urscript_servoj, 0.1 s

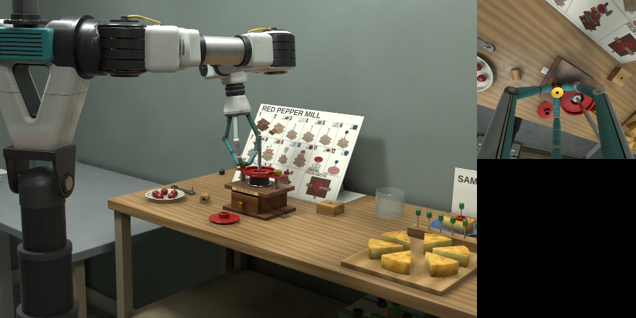R joints 88 48 -99 95 85 -89 163, 595 -319 135, -7 -14 -99, -43 -89 16, 22, tips 0 -16 198, 15 9 199, -15 9 199. Torso joints 510. Base. Camera -1251 -803 566, 94 25 -21, 26 -96 1
servoj([1.5411, 0.8309, -1.7249, 1.6554, 1.4884, -1.5490, 2.8522])
rq_move(223)
set_thumb([0.000, -0.016, 0.198])
set_index([0.015, 0.009, 0.199])
set_middle([-0.015, 0.009, 0.199])
set_torso([0.510])
set_base([0.000, 0.000, 0.0000])

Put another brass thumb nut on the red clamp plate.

servoj([1.5431, 0.8310, -1.7237, 1.6571, 1.4900, -1.5523, 2.8529])
rq_move(245)
set_thumb([0.000, -0.013, 0.197])
set_index([0.009, 0.006, 0.197])
set_middle([-0.009, 0.005, 0.197])
